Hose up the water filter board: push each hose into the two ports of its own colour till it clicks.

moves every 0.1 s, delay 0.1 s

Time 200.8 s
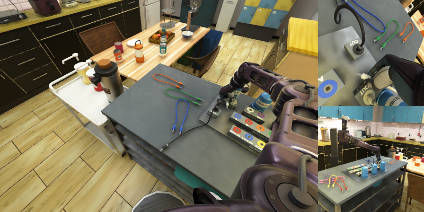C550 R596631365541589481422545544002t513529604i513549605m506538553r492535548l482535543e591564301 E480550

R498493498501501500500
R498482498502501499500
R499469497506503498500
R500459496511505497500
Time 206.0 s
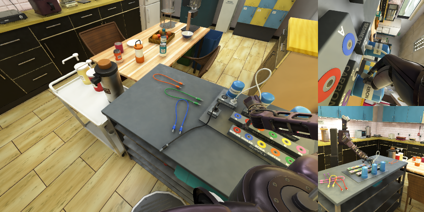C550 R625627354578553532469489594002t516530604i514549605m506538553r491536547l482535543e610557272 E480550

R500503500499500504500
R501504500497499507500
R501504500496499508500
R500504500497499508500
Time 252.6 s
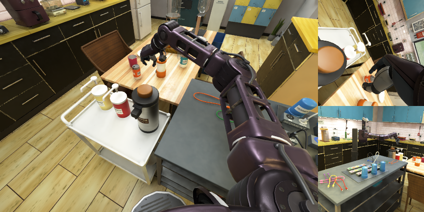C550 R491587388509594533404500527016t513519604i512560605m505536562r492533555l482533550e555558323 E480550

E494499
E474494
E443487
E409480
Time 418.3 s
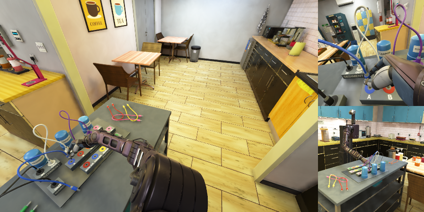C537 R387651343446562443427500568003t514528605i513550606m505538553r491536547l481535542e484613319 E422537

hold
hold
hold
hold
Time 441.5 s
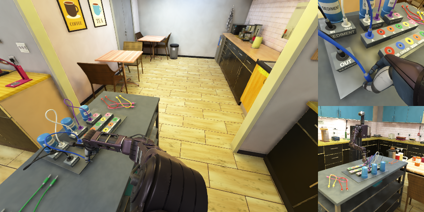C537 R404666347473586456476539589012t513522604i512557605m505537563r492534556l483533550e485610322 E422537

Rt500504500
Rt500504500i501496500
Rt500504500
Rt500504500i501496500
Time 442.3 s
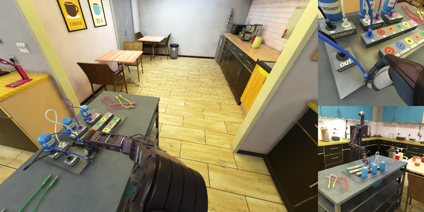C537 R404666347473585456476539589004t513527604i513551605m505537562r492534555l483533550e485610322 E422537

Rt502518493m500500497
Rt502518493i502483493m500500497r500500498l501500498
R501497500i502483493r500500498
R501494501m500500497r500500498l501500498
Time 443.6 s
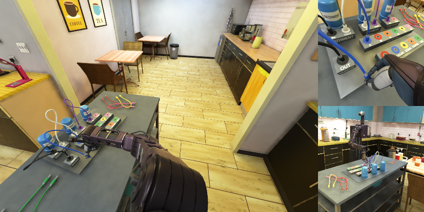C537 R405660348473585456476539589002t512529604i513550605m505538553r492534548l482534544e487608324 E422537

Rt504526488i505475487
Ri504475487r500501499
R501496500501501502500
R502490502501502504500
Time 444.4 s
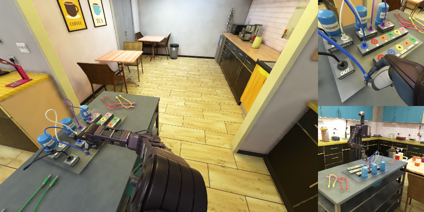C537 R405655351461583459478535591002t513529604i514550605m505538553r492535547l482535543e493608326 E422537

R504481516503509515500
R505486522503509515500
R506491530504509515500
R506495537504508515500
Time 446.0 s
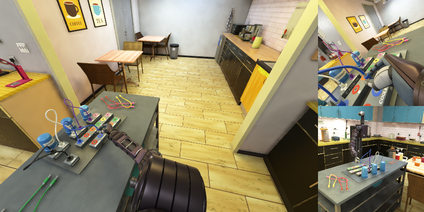C537 R410651385405532507507500600002t511530604i514550605m505538553r492535547l482535543e495621313 E422537

R501500499
hold
hold
hold
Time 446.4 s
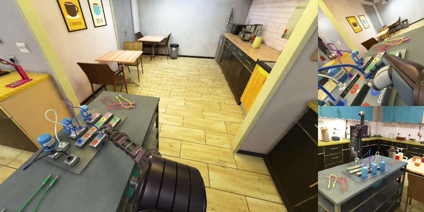C537 R410652385405532507508500600002t513529604i514550605m505538553r492536547l482535543e494620313 E422537

hold
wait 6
R499501498
R499503497
R498504497499500499500
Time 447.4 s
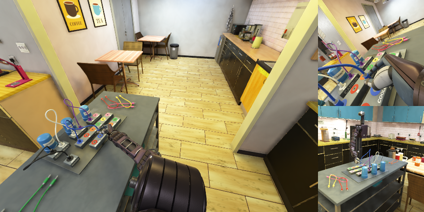C537 R410652385406532507508500600002t513529604i514550605m505538553r492536547l482535543e494620313 E422537

R499505497498500498500
R499505497497500498500
R500505498
R500503499
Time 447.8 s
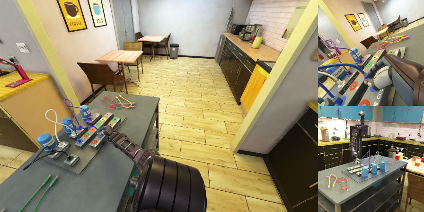C537 R409654384406534506508503600002t513529604i514550605m505538553r492536547l482535543e493620312 E422537

R501503499
R501503498
R501502498499500499500
R500500499499500493500
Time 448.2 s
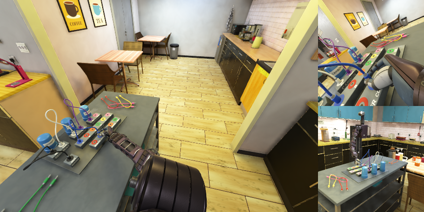C537 R409656384406534506508503600002t513529604i514550605m505538553r492536547l482535543e493620313 E422537

R500499499499500487500
R500499498499499485500
R500499498499499485500
R500499499499499484500e498495506
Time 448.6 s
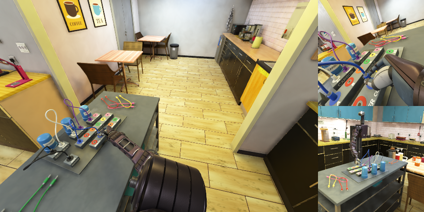C537 R409657384414550505508504600002t513529604i514550605m505538553r492536547l482535543e492620312 E422537

R500500499499500485500
R501500499499500490500
hold
hold
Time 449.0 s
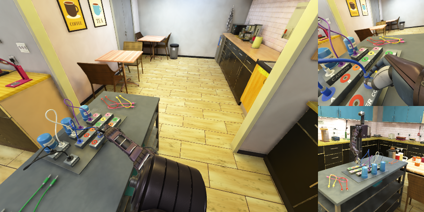C537 R410657384423564504508504600002t515529604i514550605m505538553r492536547l482535543e491619314 E422537

hold
R502501498500500501500t504528486i505473486
R502502498500500502500t504529485i505472485
R502505498
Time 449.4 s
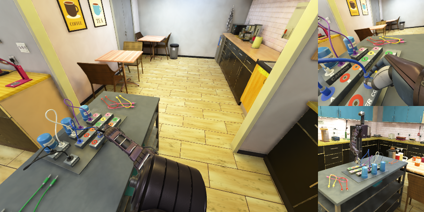C537 R410657384423564504508504600002t515530604i514550605m505538553r492536547l482535543e491619314 E422537

R502507497
R502509497
R501510497
R501509496
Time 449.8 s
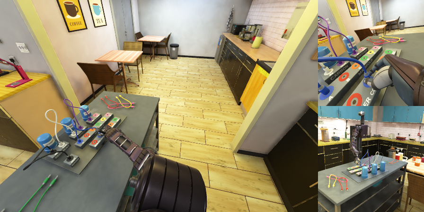C537 R410659385422563504508503600001t516530604i514550605m505538553r492536547l482535543e491619313 E422537

R501511496t501528486
R501513496
R500514496
hold
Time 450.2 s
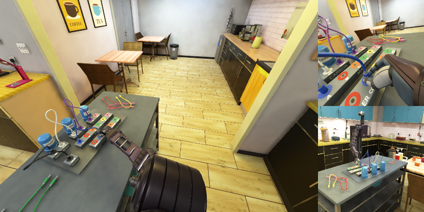C537 R410660385422562504508503600000t520531604i514549605m505538553r492536547l482535543e489619314 E422537

Rt495527486
R497508497t498526487i505475486
Rt501517491i503480489
Rt502518491i504479489
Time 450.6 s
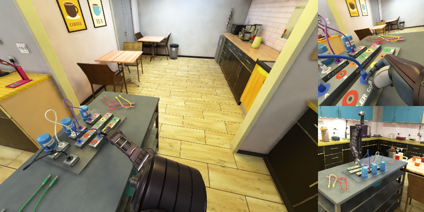C537 R410661385422562504508503600000t514536602i514546604m505538553r492536547l482535543e489619314 E422537

R496506497
R498502498500500500500t501512495i502486493
R500499499t501509496i502488495
R499498499t499502499i499494497m500499503r500499502l500500501
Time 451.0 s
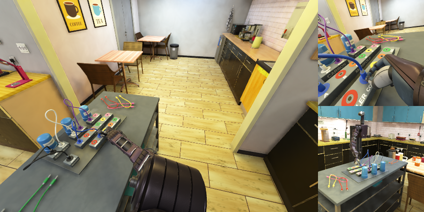C537 R412661384422563504508503600000t515536602i518546604m505538553r492536547l482535543e491620313 E422537

Rt498492502i497502500m500500505r500499503l501499504
Rt499487502i498510501m500499508r500499505l501498506
R499499498i498511502r500499504l500499506
Rt499489501i498510501m500500504
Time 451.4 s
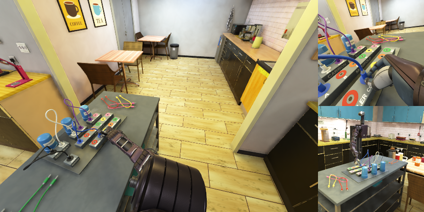C537 R411661384422563504508503600006t513526604i514553605m505537560r492535552l482533548e491620313 E422537

Ri498505501m500500502r500500502l500500502
Rt499498501
R499499500500500499500r500500502
R497493500501500496500
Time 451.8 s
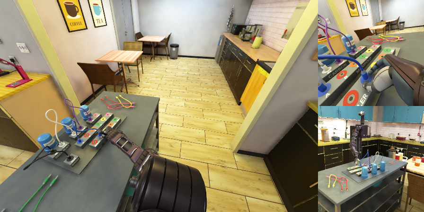C537 R411661384422563504508503600012t512521605i513556605m505537562r492535554l482533550e491620313 E422537

R495488500502500493500t500501500
R494485499502500491500i499500500r500499501
R495485499501499492500i500499500
R497490499501499495500
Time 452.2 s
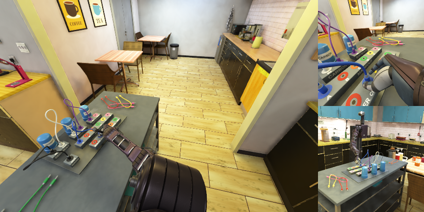C537 R410656384430571505508500600012t512522605i512557606m505537562r492534555l482533550e489619314 E422537

R500497499
hold
Rt500506500i500493500
hold
Rt500506500i501492500
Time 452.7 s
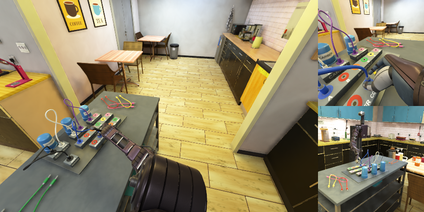C537 R409655384431572505508500600011t512523605i512556606m505537562r492534555l482533550e489618314 E422537

Rt500506500i501492500
Rt500505499i501493499
Rt500506500i500498499
Rt501507498i502491497
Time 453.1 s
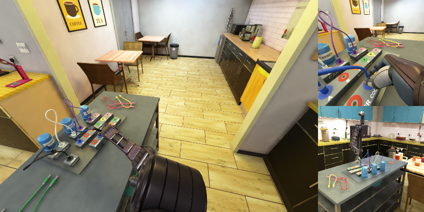C537 R409655384431572505508500600000t512530605i513548606m505537562r492534555l482533550e489618314 E422537

Rt502515494i503483493m500500498r500500498l500500498
Rt502516494i504480493m500500497
Rt501511496i502486495r500500497l501500498
R500500498i502486495m500500497l501500498
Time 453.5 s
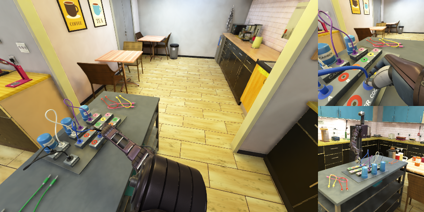C537 R409655384431572505508500600000t512531605i513546606m505537560r492534554l482533548e489618314 E422537

R499503498t502514495i503484494m500500497r500500498
R499505497t501512496i502486495r500500498l500500498
R500507497t501514495i503484494m500500497r500500498l500500498
R500509497t501517494i503481492r500500498
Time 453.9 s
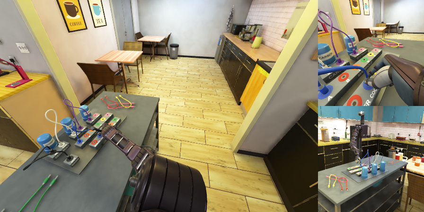C537 R409655385431572506508499600000t513530605i513547606m505537557r492533551l483533546e489618314 E422537

R500511496t501519493i504479491m500500498r500500498l500500498
R499512496t501521491i503477489m500500498r500500498
R499511495t501523490i503474487l500501498
Rm500501498r499501499
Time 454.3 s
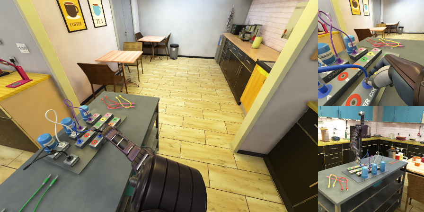C537 R409656385430571506508499600000t514532605i514547606m505537554r492533549l482533544e488619314 E422537

R497511495
R496511496l500501499
R497511498
R499511499r500501499
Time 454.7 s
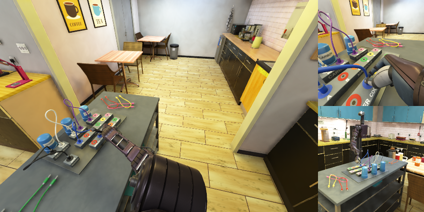C537 R409656385430571506508499600000t514532605i514546606m505538553r491534548l482535543e487619314 E422537

R500511498
R501510496
R499510496
R498511496
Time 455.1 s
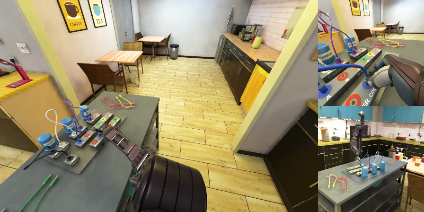C537 R410656385430571506508499600000t514532605i514546606m505538553r492535547l482535543e489619314 E422537

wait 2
R498510496
R499508496
R500503498500500500500
R500500499t501520491i504476489m500500501r500501500l500500501
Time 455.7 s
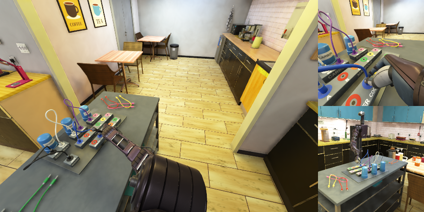C537 R409656385430571506508499600000t514532605i514547606m505538553r492535547l482535543e488619314 E422537

R500500498t500510496i502488495m500499504r500500501l501499503
R500500498t499497499i500503498m500499508r500499505l501498505
Rt499491500i499510499m500500507l501498506
Rt499490500i499510499m500500504
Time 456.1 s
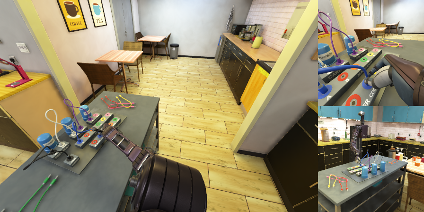C537 R410656384430571506508498600000t513531604i514547606m505537556r492535549l482534545e490619313 E422537

Ri499510499m500500502r500500502l500500502
Rt500497500i500503500r500500502l500500501
Rm500500502l500500501
R500498500t500501500i500498501r500500502
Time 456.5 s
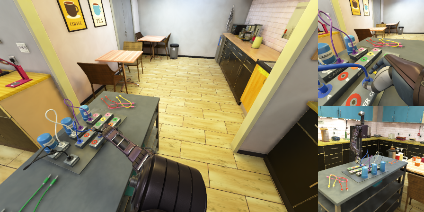C537 R410656384430571506508499600013t512522604i513558605m505537561r492534553l482532549e490619313 E422537

R498497500499500499500
R497497499t500505500i500496500
R499498499499500499500i500495500
Ri500495500
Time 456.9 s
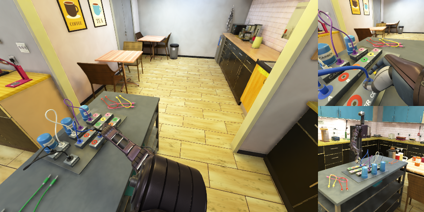C537 R409655384431572506508500600011t512523604i513556605m506537562r492534555l482532550e489619314 E422537

Rt500504500i500495500
R500499499t500504500i501495500
Ri501494500
Rt500504500i501495500
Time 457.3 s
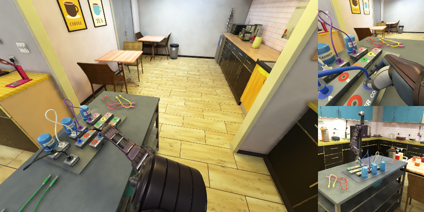C537 R409655384431572505508500600002t513528604i513550606m506537562r492534555l482532550e489618314 E422537

Rt500504500i500499500
Rt500508498i501491497m500500499
Rt502516494i503482493m500500497r500500498l500500498
Rt503523490i505475488l501500498
Rm500500497r500500498
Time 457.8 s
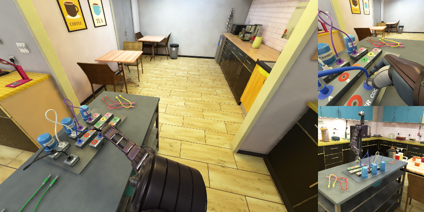C537 R409655384431572505508500600000t513531605i513547606m506537561r492534554l482532549e489618314 E422537

R500501498m500500497r500500498l501500498e502498503
R500504498r500500498
R500507497m500500497r500500498l500500498
R500509496r500500498l500500498
